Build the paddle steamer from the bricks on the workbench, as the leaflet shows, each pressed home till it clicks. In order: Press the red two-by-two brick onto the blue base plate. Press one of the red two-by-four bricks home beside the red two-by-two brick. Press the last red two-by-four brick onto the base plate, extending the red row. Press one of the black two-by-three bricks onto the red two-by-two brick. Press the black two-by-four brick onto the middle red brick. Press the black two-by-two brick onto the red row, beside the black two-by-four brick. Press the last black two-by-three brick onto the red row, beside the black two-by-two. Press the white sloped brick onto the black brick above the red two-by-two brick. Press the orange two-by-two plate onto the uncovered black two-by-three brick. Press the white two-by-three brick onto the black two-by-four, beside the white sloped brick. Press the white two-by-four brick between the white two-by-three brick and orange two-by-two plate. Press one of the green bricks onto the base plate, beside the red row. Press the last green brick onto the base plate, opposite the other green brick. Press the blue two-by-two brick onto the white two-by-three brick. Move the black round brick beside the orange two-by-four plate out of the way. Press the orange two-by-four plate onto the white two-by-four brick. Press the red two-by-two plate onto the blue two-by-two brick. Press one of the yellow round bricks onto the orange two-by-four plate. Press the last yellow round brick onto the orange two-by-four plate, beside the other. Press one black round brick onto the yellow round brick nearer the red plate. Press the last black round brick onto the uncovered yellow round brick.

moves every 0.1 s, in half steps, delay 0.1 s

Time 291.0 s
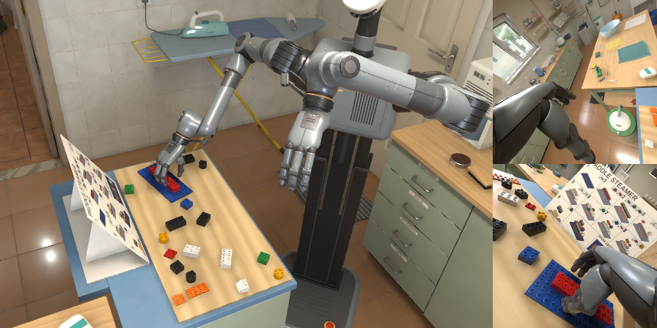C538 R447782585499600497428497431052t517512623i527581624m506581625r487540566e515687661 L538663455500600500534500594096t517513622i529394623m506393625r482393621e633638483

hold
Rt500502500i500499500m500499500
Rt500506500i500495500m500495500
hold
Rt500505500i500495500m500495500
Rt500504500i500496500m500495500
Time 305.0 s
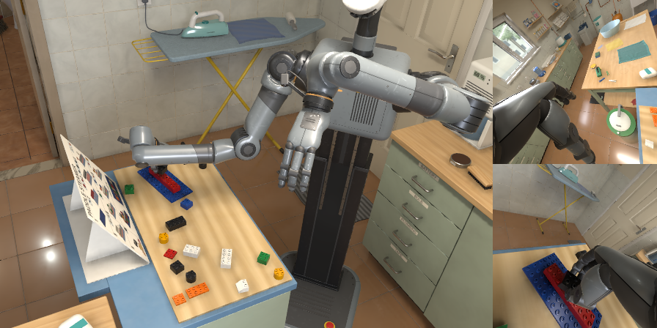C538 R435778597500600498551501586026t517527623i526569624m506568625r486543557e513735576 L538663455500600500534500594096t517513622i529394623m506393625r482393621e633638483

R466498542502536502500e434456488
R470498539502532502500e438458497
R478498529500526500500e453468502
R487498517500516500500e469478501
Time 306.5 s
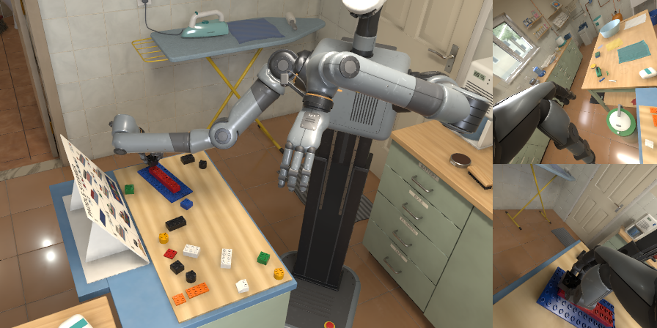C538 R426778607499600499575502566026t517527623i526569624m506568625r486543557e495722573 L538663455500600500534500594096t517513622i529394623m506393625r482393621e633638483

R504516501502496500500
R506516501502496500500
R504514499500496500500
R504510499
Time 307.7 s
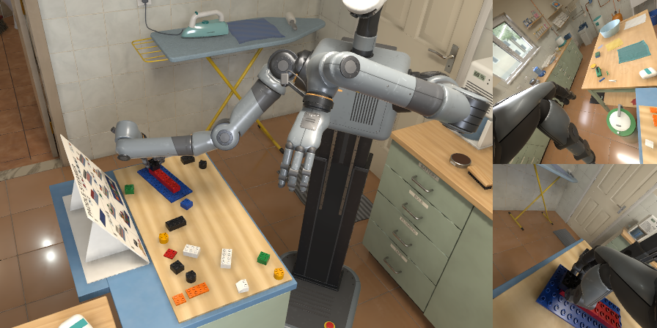C538 R428784607499600500573501569026t517527623i525569624m506568624r486543557e497724573 L538663455500600500534500594096t517513622i529394623m506393625r482393621e633638483

R502522500
R502524500
hold
hold
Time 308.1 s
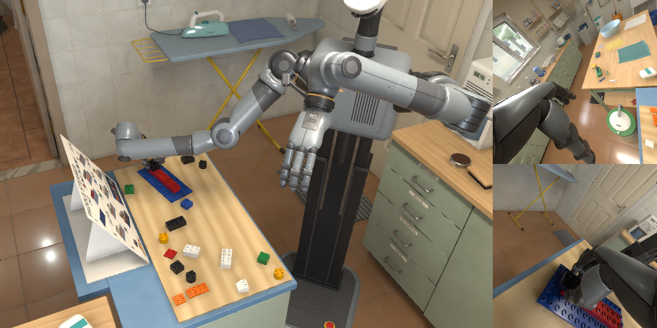C538 R428785607499600500573501569025t517526623i525568624m506568624r486543557e496723574 L539663455500600500534500594096t517513622i529394623m506393625r482393621e633638483

hold
R500518500t502524492i499489497m500489496
R500512500t501508498i500496499m500496499
R500508500t500499500i500501500m500501500
R500504498t500499500
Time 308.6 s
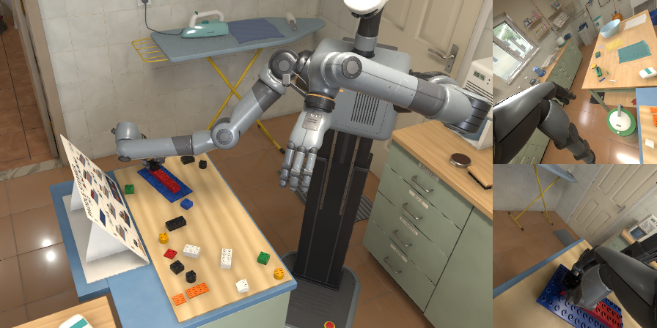C538 R428784607499600500573501568026t517525623i525568624m506568624r486543557e496724574 L539663455500600500534500594096t517513622i529394623m506393625r482393621e633638483

R500500498t500499500i500502500m500502500
R500494500t500499500i500502500m500502500
R500488500t500494500i501506500m500506500r500499502
R502480500t500487500i501511500m500511500r500499505
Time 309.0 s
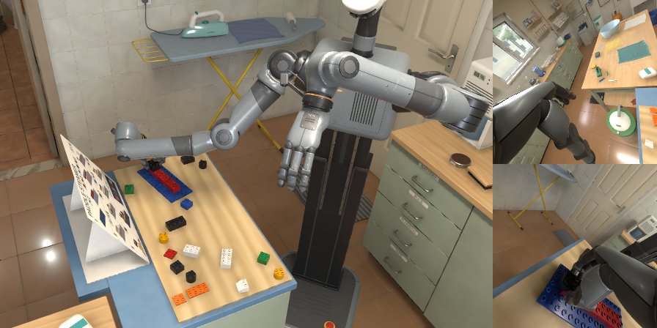C538 R428784607500600500573501568031t516523623i526571624m506570624r486543557e496724574 L538663455500600500534500594096t517513622i529394623m506393625r482393621e632638483

R503468495500498500500t500490500i501509500r500499505
R502458491500496500500r500499506e508498480
R507460478500488500500r500499505e517500466
R515472464500480500500r500499504e532506458
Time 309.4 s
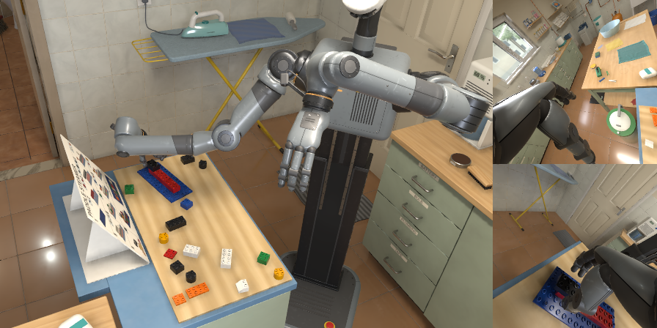C538 R428778606499600499572501570052t516512623i527580624m506581624r487541562e498724571 L538662456500600500534500594096t517513622i529394623m506393625r482393621e632638483

R521486448500470500500e546514459
R525496439502464500500r500500501
R527500437502464500500r500500501
R527500439500464500500
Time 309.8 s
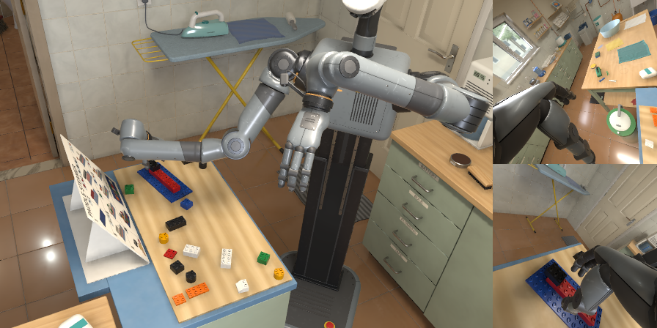C538 R432774596499600500556501583053t516512623i527581624m506581624r487540566e507727563 L538663455500600500534500594096t517513622i529394623m506393625r482393621e632638483

R527500437500464498500
R527502437500462498500
R527502437500462500500
R527500437500464500500e554514496
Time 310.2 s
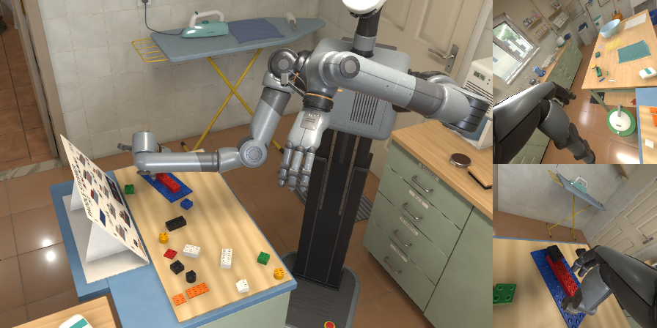C538 R438774583500600500531500595053t516512623i527581624m506581624r487540567e520730558 L538663455500600500534500594096t517513622i529394623m506393625r482393621e633638483

R526500435500464500500e548518514
R527500437500464500500e541522528
R527500437500464498500e536520531
R527502437498462498500e530518534
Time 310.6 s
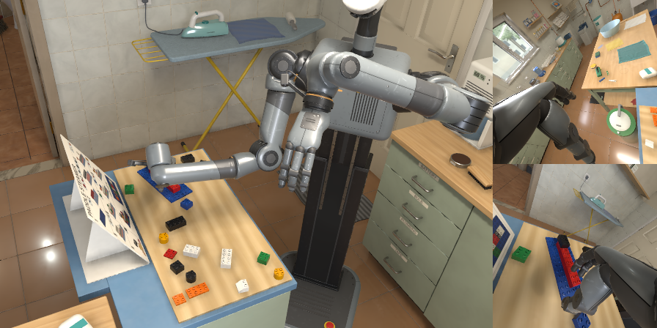C538 R443774569499600500504500600053t516512623i527581624m506581624r487540567e531734561 L538663455500600500534500594096t517513622i529394623m506393625r482393621e632638483

R525502437498462500500e524518536
R527500437500464500500e518516537
R527500437500464498500e510514537
R525502437498464498500e504512538
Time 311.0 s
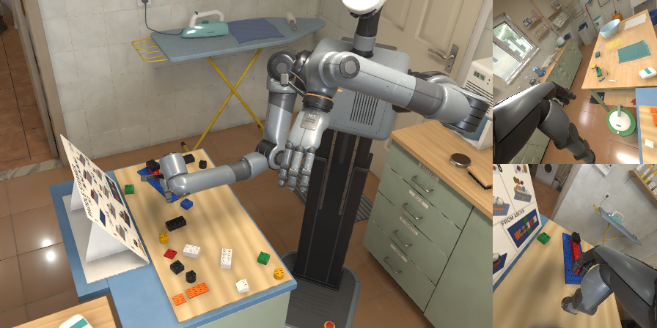C538 R449774555500600501476499597053t516512623i527581624m506581624r487540567e536738568 L538663455500600500534500594096t517513622i529394623m506393625r482393621e632638483

R524512441498464500500e498510537
R523522446500468500500e494508536
R518530459500476498500e490506531
R511534475498484498500e494504520
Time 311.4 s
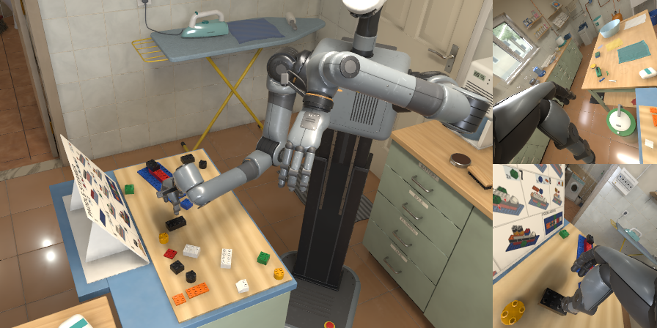C538 R454777542500600501451499587053t516512623i527581624m506581624r487540567e536740576 L538663455500600500534500594096t517513622i529394623m506393625r482393621e632638483

R506528489498492500500
R501516496
hold
hold
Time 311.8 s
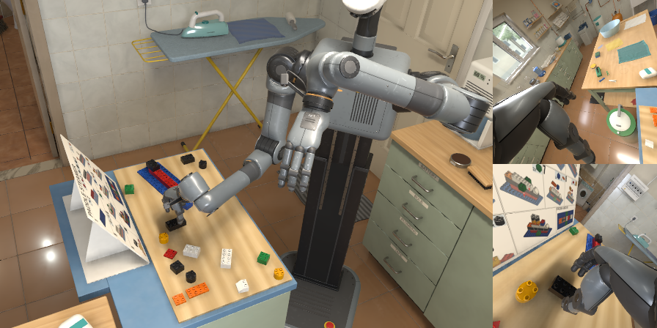C538 R456782538500600500445500583053t516512623i527581624m506581624r487540567e535740579 L538663455500600500534500594096t517513622i529394623m506393625r482393621e633638483

hold
hold
hold
R500510502t500506500i500495500m500496500
R500520502
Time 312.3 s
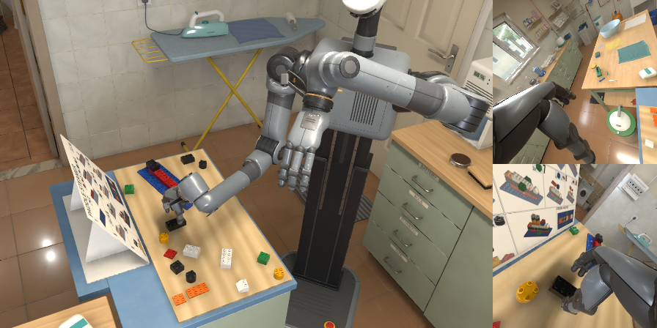C538 R456782538500600500445500584053t516512623i527581624m506581624r487540567e535740578 L538663455500600500534500594096t517513622i529394623m506393625r482393621e633638483

R500530502m500496500
R500532500t500504500i500496500m500496500
R500528500t500504500i500496500m500496500
R500516500i500496500m500496500
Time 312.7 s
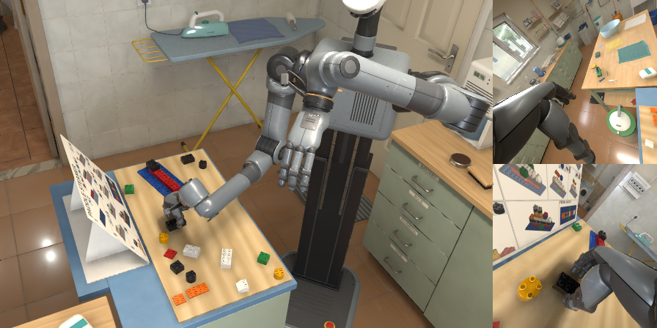C538 R456788539500600500445500584042t516518623i526576624m506577624r487540567e536740579 L538663455500600500534500594096t517513622i529394623m506393625r482393621e633638483

R500506500t500504500i500496500m500496500
R500502502t500504500i500496500m500496500
Rt500504500i500496500m500496500
Rt500504500i500496500m500496500
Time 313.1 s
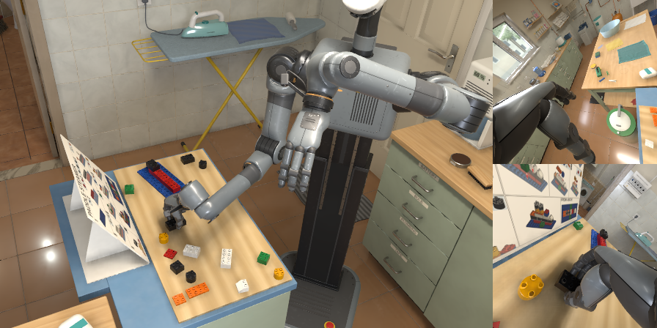C538 R456790539500600500445500584033t516522623i526570624m506571624r487540567e536740579 L538663455500600500534500594096t517513622i529394623m506393625r482393621e633638483

Rt500499500i500501500m500496500
Rt500501500i500501500m500501500
Rt501513497i500495499m500496499r500500499
Rt503526492i499488497m500491496r500500497
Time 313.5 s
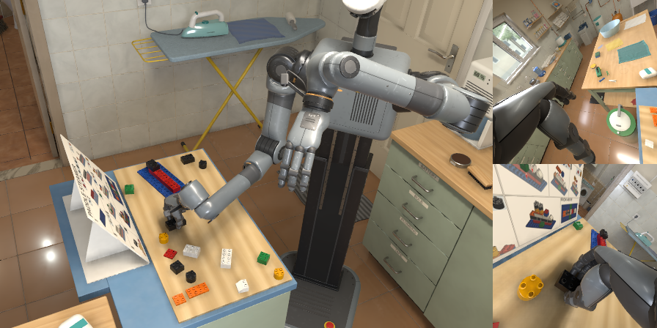C538 R456790539500600500445500584031t516523624i526570624m506569624r487540567e536740579 L538663455500600500534500594096t517513622i529394623m506393625r482393621e633638483

Rt503532489i499484496m500485495
Rt503529489m500485494r500500497
Rt504529490i499483495m500484494r500500497
Rr500500497
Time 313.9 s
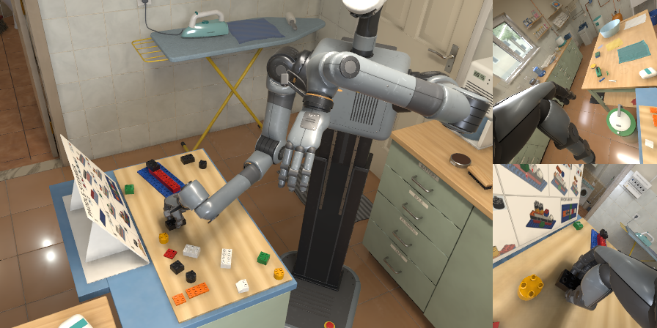C538 R456790539500600500445500584026t516527623i525569624m506569624r487540563e536740579 L538663455500600500534500594096t517513622i529394623m506393625r482393621e633638483

R500498500r500500497
R500492500t504530489r500500497
R500482500
R497466507500494500500r500501498
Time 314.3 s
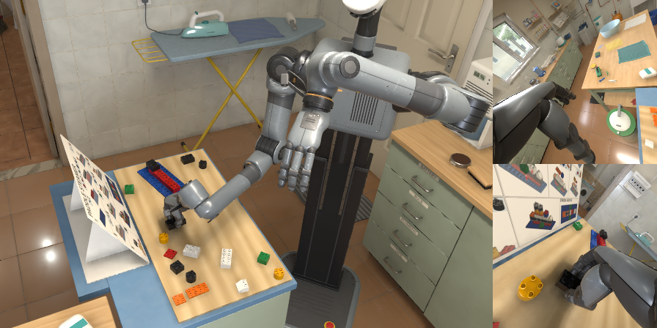C538 R456789539500600500445500584026t516526623i525568624m506568624r487540559e536740579 L538663455500600500534500594096t517513622i529394623m506393625r482393621e633638483

R495452515500486500500
R492452528500476500500
R488462539500470500500r500501499
R487478544500464500500e499506570
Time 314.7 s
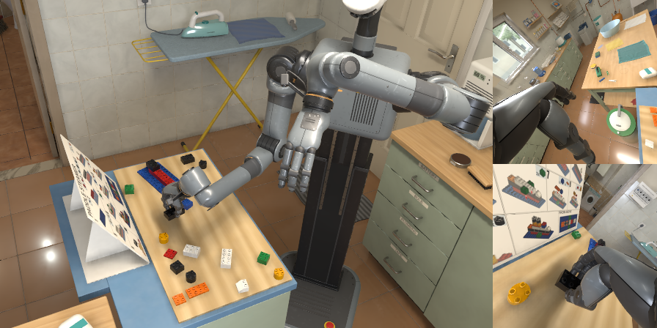C538 R454780543500600500435500576026t516526623i525568624m506568624r487541558e537741583 L538663455500600500534500594096t517513622i529394623m506393625r482393621e633638483

R487492542500462500500e485502589
R487500542500462500500e482496596
R487500544500464500500e492490586
R487500544500464500500
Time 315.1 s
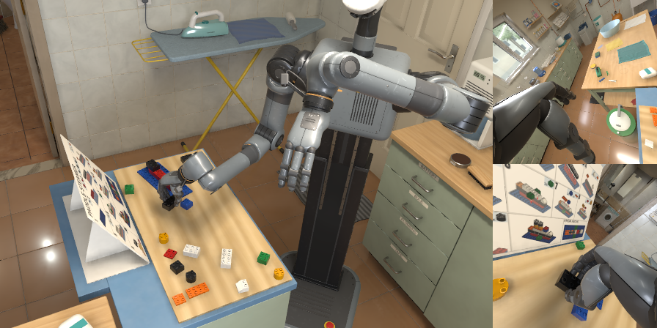C538 R451778552500600501416499555026t516526623i525568624m506568624r487542557e535742601 L538663455500600500534500594096t517513622i529394623m506393625r482393621e632638483

R487500542500462500500
R487500542500462500500
R487500544498464500500
R485500544498464500500
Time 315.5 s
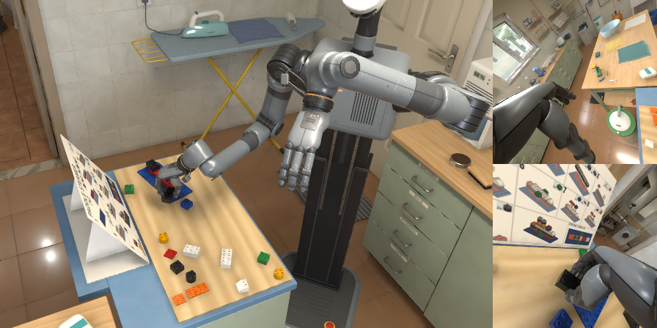C538 R448778561500600501404499529026t516526623i525568624m506568624r487542557e536739616 L538663455500600500534500594096t517513622i529394623m506393625r482393621e632638483

R485500544498462500500
R487500542500462500500
R487500544500464500500e497462568
R487500544498464500500
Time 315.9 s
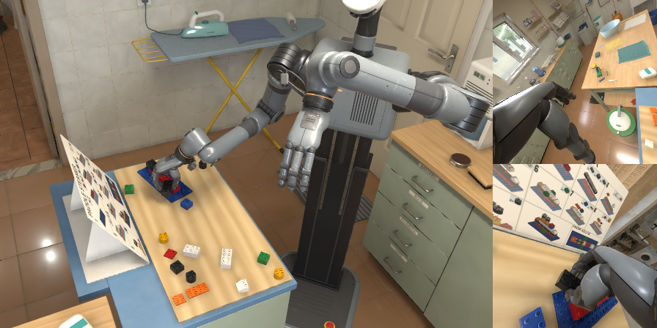C538 R445778570499600500400499501026t516526623i525568624m506568624r487542557e537733630 L538663455500600500534500594096t517513622i529394623m506393625r482393621e633638483

R487502544498464500500
R485500544498464500500
R485500544498462500500
R487500544500462500500
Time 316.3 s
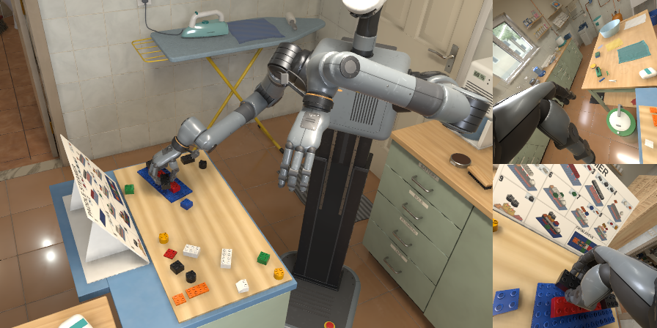C538 R442778580499600500403499474026t516526623i525568624m506568624r487542557e535723644 L538663455500600500534500594096t517513622i529394623m506393625r482393621e633638483

R487500544500464500500
R487500544498464500500
R487502544498464500500e459418548
R487502542500466500500e453416539
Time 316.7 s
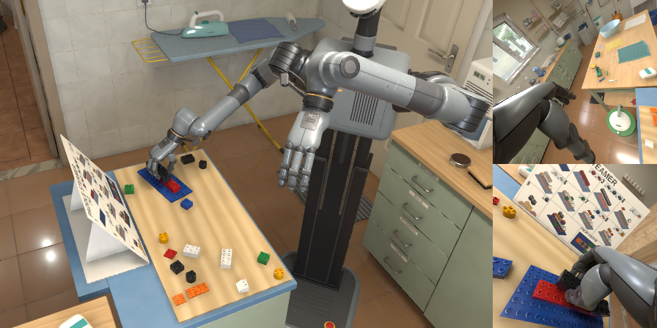C538 R439778589499600499415499448026t516526623i525568624m506568624r487542557e530710655 L538663455500600500534500594096t517513622i529394623m506393625r482393621e633638483

R489500535500470500500e462432525
R493502524498480500500e478462511
R497504515500488500500e491486504
R499508506e496500499
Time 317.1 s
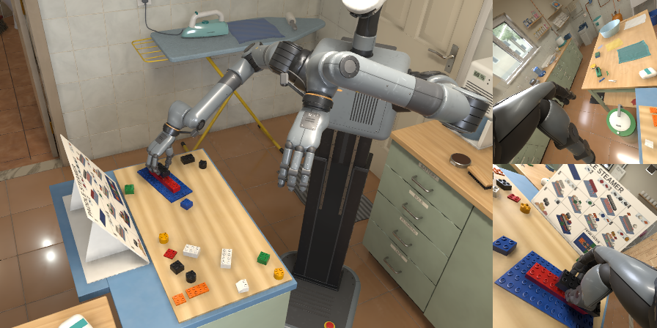C538 R437779595499600499426498433026t516526623i525568624m506568624r487542557e522696661 L538663456500600500534500594096t517513622i529394623m506393625r482393621e633638483

R500510500e497506497
Re497504497
hold
hold
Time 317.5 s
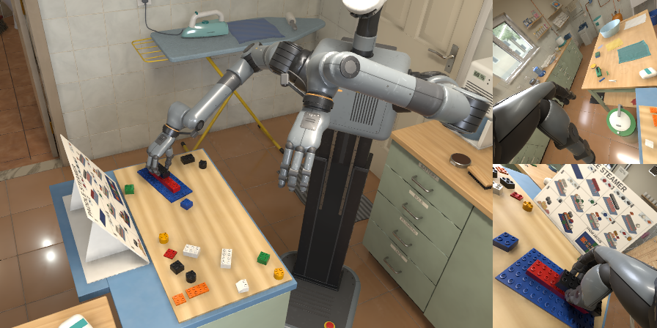C538 R437780595499600499427498432026t516526623i525568624m506568624r487542557e521696660 L538663455500600500534500594096t517513622i529394623m506393625r482393621e633638483

hold
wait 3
R500502502498500500500
R499506506
R499506506498502500500
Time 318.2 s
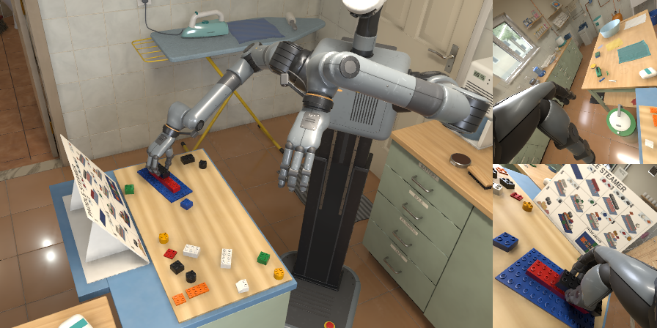C538 R437780595499600499427498432026t516526623i525568624m506568624r487542557e521696660 L538663455500600500534500594096t517513622i529394623m506393625r482393621e633638483

R499504504
R498504502
R498504500
R498504500
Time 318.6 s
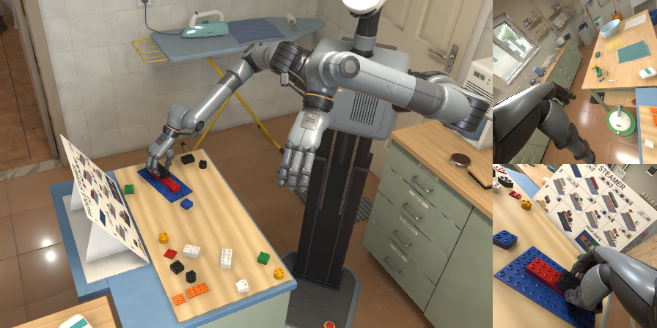C538 R437781596498600498426497432026t516526623i525568624m506568624r487542557e522697660 L538663455500600500534500594096t517513622i529394623m506393625r482393621e633638483

R498504500
R500506500
R500508500
R500514500
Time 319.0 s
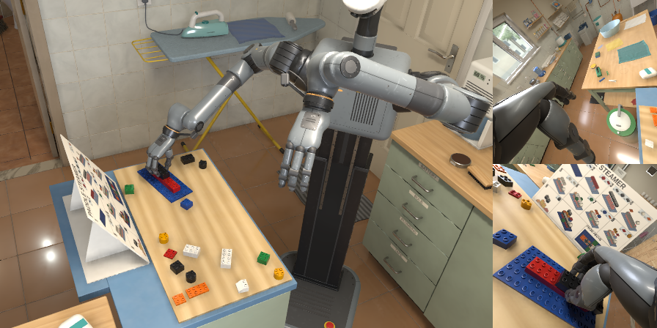C538 R436782596498600498426497432026t516526623i525568624m506568624r487542557e521697660 L538662455500600500534500594096t517513622i529394623m506393625r482393621e633638483

R500520500
R500526500
R500532500
R500536500
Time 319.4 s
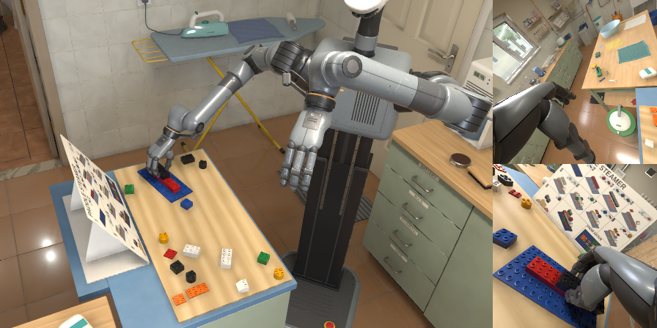C538 R436783596497600497426496432025t516526623i525568624m506568623r487542557e521698659 L539662456500600500534500594096t517513622i529394623m506393625r482393621e632638483

R500538500
R500538500i499486496m500487496r500501499 L491502498
hold
hold
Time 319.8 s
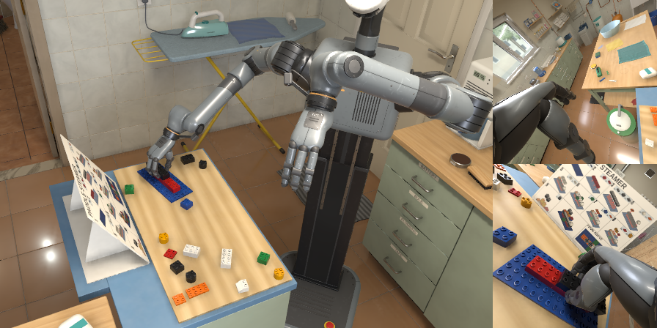C538 R436784596497600497426496432025t516525623i525567624m506567623r486543557e521699659 L540662456499600500534500594096t517513622i529394623m506393625r482393621e633638483

hold
R500526502t502517496i499493498m500494498
R500518502t500501500i500499500m500499500
R500510502t500499500i500501500m500501500
R502502502t500499500i500502500m500501500
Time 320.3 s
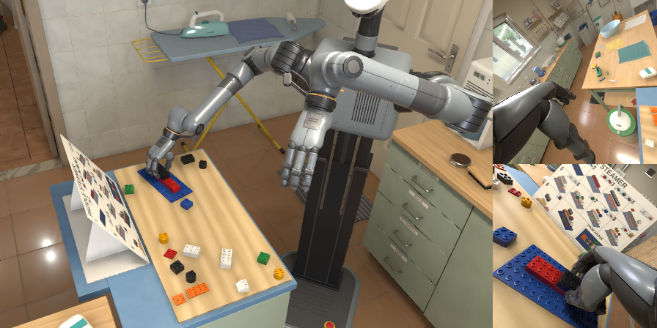C538 R436784596497600498426496432027t515524623i525567624m506567623r486543556e521699659 L539662455500600500534500594096t517513622i529394623m506393625r482393621e633638483

R502492502t500499500i500502500m500502500 L496500501
R502488502t500498500i500503500m500503500
R502482502t501491500i501509501m500510501r500498504 L504498501
R502478500t501490500i501511501m500512501r500497506
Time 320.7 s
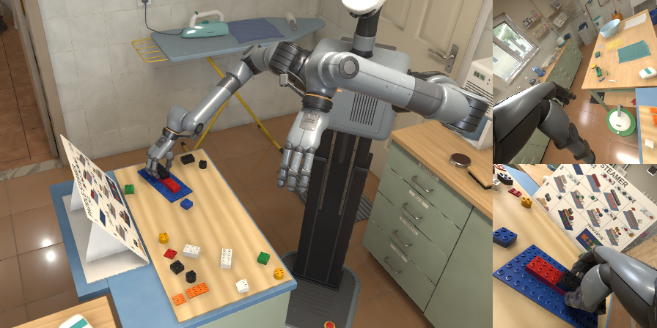C538 R436783596498600498426497432032t515522623i526570624m506570623r486543556e521698660 L538663455500600500534500594096t517513622i529394623m506393625r482393621e632638483

R499466496m500509501r500498507
R500458492t501497500r500499506e513498505
R507462474r500500504e521524495
R512474452r500500503
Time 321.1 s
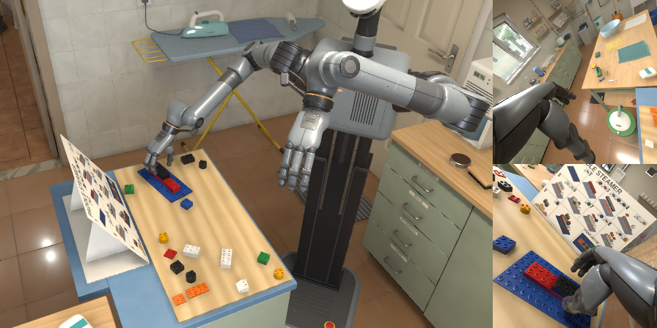C538 R436776596498600498426497432052t516512623i527580625m506581624r487540564e523696661 L538662455500600500534500594096t517513622i529394623m506393625r482393621e633638483

R517486427
R520496407
R522500397
R524500394
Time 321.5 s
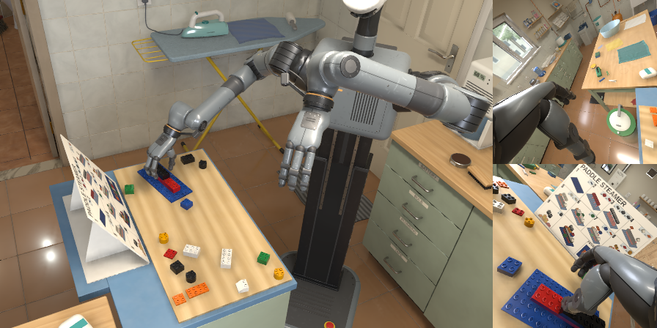C538 R440773581498600498426497433052t517512623i527581625m506581624r487540567e524705657 L538662456500600500534500594096t517513622i529394623m506393625r482393621e632638483

R526500394502500500500
R526498394
R526498394
R526500394
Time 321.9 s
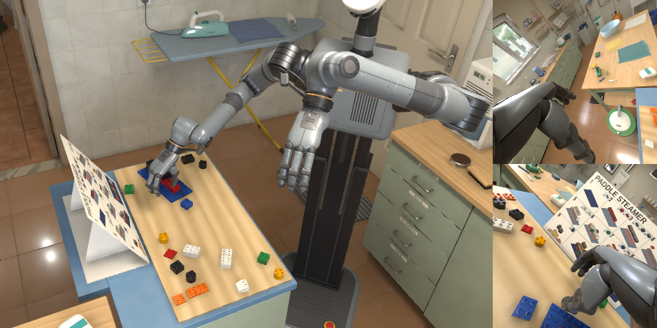C538 R445773558499600499426498433052t517512623i527581625m506581624r487540567e520717646 L538662455500600500534500594096t517513622i529394623m506393625r482393621e633638483

R524500394
R524500394500498500500
R526498394
R526498396
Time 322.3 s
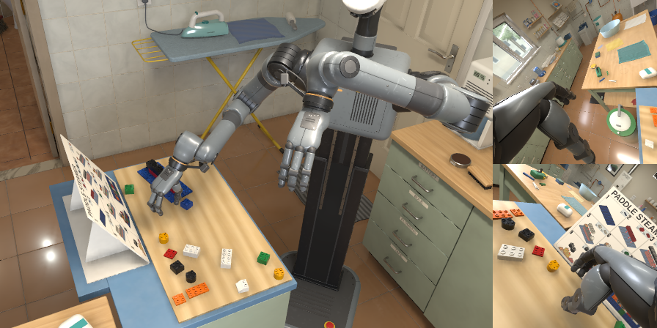C538 R450773539499600499426498433052t517512623i527581625m506581624r487540567e514726631 L538663455500600500534500594096t517513622i529394623m506393625r482393621e633638483

R526500396500500498500
R526500394
R524498396
R523500403
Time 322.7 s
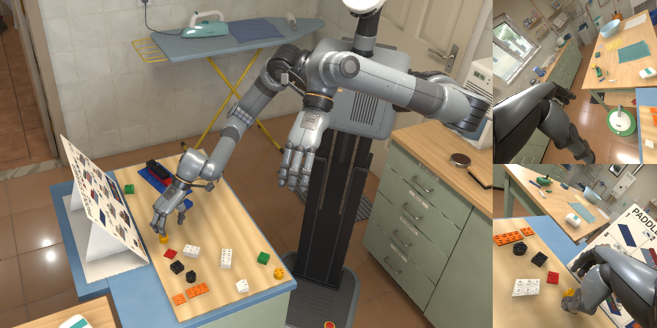C538 R456773513500600499426500432052t517512623i527581625m506581624r487540567e510732612 L538663455500600500534500594096t517513622i529394623m506393625r482393621e633638483

R520512416e488506429
R518526433
R510534453
R508536470500500500500
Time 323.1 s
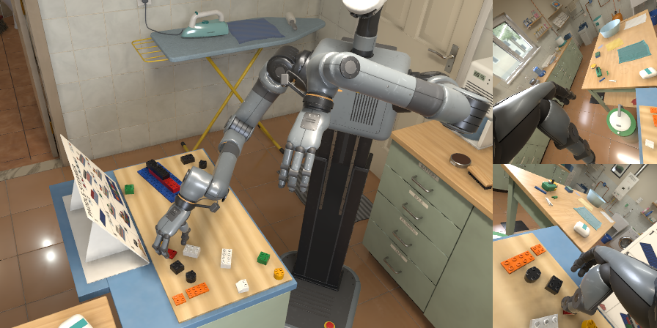C538 R460776494500600499426500432052t517512623i527581625m506581624r487540567e508734596 L538663455500600500534500594096t517513622i529394623m506393625r482393621e633638483

R505528485
R501518496
hold
hold
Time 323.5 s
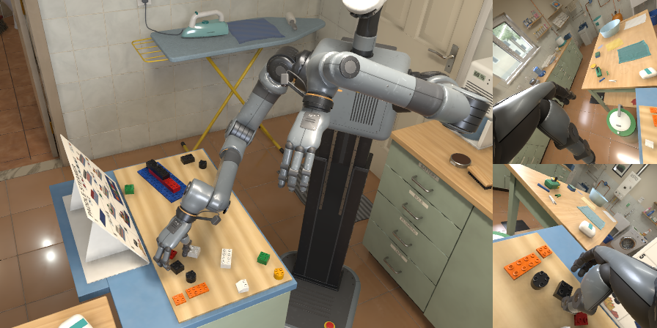C538 R461782490500600500426500432052t517512623i527581625m506581624r487540567e509735592 L538663455500600500534500594096t517513622i529394623m506393625r482393621e633638483

hold
R500500500e511506495
Re530514487
Re545518480
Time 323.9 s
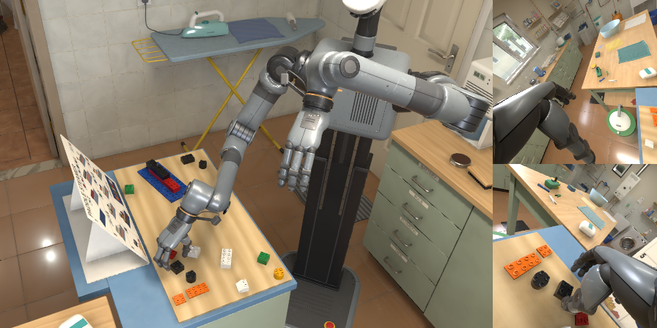C538 R461782490500600499426500432052t517512623i527581625m506581624r487540567e510735592 L538663455500600500534500594096t517513622i529394623m506393625r482393621e633638483

R500498500e550518475
Re546514476
hold
hold
